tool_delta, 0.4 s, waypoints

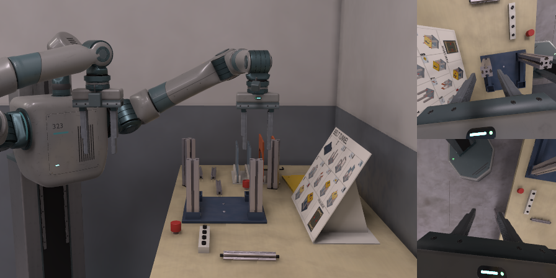R -296 303 1371, 0 100 0, 100 0 -1, 64. L 150 334 1564, 0 100 1, -100 0 2, 64. Base. Camera 580, 0 20 98, 100 0 0

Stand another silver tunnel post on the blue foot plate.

R500499500501500500500 L500500499500499500500 B501499503
